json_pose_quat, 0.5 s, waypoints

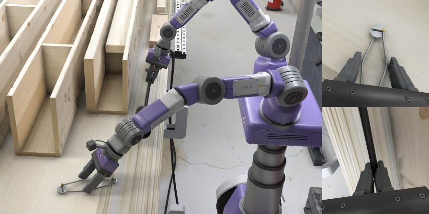R 532 -129 57, 31 17 -94, 95 -4 31, 12. L 709 503 18, 61 23 -76, 35 -94 0, 59. Camera 469 1730 1085, 1 -85 -53, -100 -3 3
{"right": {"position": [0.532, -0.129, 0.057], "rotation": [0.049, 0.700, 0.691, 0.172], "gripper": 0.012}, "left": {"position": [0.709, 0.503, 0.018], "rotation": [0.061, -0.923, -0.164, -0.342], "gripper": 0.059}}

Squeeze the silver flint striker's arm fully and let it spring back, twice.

{"right": {"position": [0.530, -0.129, 0.047], "rotation": [0.050, 0.698, 0.694, 0.171], "gripper": 0.000}, "left": {"position": [0.702, 0.500, 0.034], "rotation": [0.055, -0.923, -0.166, -0.343], "gripper": 0.072}}
